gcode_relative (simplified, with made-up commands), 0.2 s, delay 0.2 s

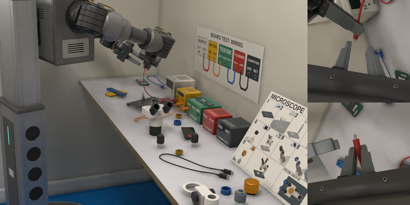R 651 130 165, 30 63 -71, 54 -73 -42, 11. L 645 181 188, 59 -62 -52, -11 57 -82, 29. Base. Camera -794 -1655 716, 61 73 -31, 77 -64 3

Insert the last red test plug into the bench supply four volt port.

T1 G91 G1 X-6.3 Y-33.9 Z1.0 A-1.4 B3.9 C-15.0 S0.3
T2 G91 G1 X-5.1 Y7.1 Z7.8 A1.8 B-2.0 C0.5 S29.4
